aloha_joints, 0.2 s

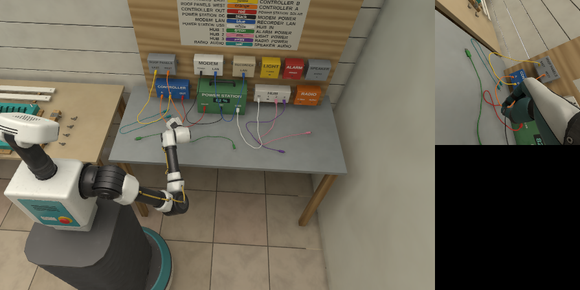R joints 7 35 114 48 -59 -37, 525 -318 947, 47 -10 -88, 66 70 27, 0, tips 15 39 124, 17 50 125, 6 43 69, -10 41 61, -22 40 55. Torso joints 373. Base. Camera -478 -580 2168, 60 2 -80, 6 -100 1
[0.130, 0.619, 1.987, 0.840, -1.022, -0.654, 0.00, 0.015, 0.039, 0.124, 0.017, 0.050, 0.125, 0.006, 0.043, 0.069, -0.010, 0.041, 0.061, -0.022, 0.040, 0.055, 0.373, 0.000, 0.000, 0.000]

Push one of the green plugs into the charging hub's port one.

[0.132, 0.610, 1.993, 0.832, -1.030, -0.653, 0.00, 0.016, 0.044, 0.123, 0.018, 0.046, 0.124, 0.006, 0.043, 0.068, -0.010, 0.041, 0.061, -0.021, 0.040, 0.056, 0.373, 0.000, 0.000, 0.000]
